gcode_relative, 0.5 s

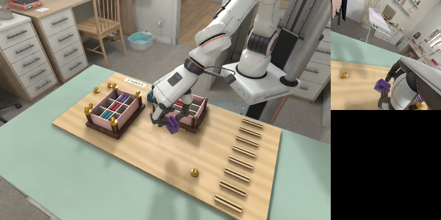R 671 314 120, 1 -1 -100, 99 13 1, 13, tips 25 42 154, 25 89 156, 9 64 89, -14 60 80, -31 59 72. Camera 853 740 632, -25 -67 -70, -94 35 1

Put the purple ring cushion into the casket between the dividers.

G91 G1 X-72.3 Y-47.9 Z15.1 A-0.5 B0.6 C18.6 S0.0
